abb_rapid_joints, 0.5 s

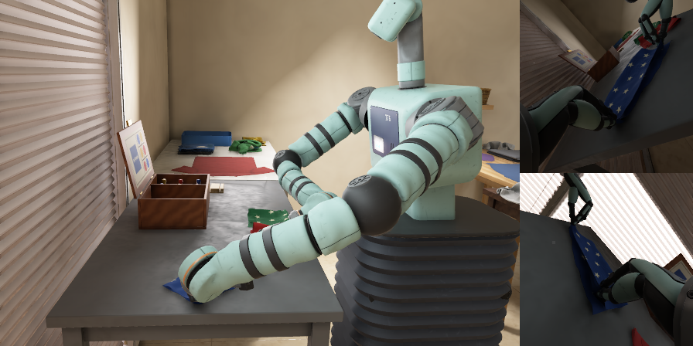R joints 64 13 -89 102 39 -122 145, 421 69 24, 34 0 -94, 94 2 34, 0, tips 13 38 104, 19 43 106, 3 35 104. L joints 61 55 -73 58 -41 60 67, 573 237 25, 6 -36 -93, -30 88 -36, 0, tips 12 -37 104, 18 -40 105, 4 -34 103. Torso joints 216. Base. Camera 520 1014 478, -9 -97 -24, -100 8 3
T_ROB_R: MoveAbsJ [64.0,12.7,-88.7,101.7,38.8,-122.1,144.6], vmax, fine, tool0;
T_ROB_R: g_MoveTo 0.0;
T_ROB_R: Set_thumb [12.9,37.6,104.1];
T_ROB_R: Set_index [18.6,42.7,105.7];
T_ROB_R: Set_middle [3.0,35.4,104.0];
T_ROB_L: MoveAbsJ [60.9,54.8,-73.0,57.7,-40.6,59.9,67.0], vmax, fine, tool0;
T_ROB_L: g_MoveTo 0.0;
T_ROB_L: Set_thumb [11.9,-36.6,104.4];
T_ROB_L: Set_index [18.0,-40.3,104.9];
T_ROB_L: Set_middle [3.6,-34.5,103.2];
Set_torso [216.4];
Set_base [0.0,0.0,0.0];

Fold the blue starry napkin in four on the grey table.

T_ROB_R: MoveAbsJ [63.8,12.6,-88.4,101.7,39.1,-121.3,144.4], vmax, fine, tool0;
T_ROB_R: Set_thumb [14.9,55.2,95.8];
T_ROB_R: Set_index [16.3,27.9,98.8];
T_ROB_R: Set_middle [4.3,31.7,101.4];
T_ROB_L: MoveAbsJ [61.5,55.1,-74.0,58.3,-41.5,59.1,68.4], vmax, fine, tool0;
T_ROB_L: Set_thumb [14.9,-55.6,96.4];
T_ROB_L: Set_index [15.8,-25.8,98.1];
T_ROB_L: Set_middle [4.2,-31.8,101.9];
Set_base [-0.1,-0.1,0.0];
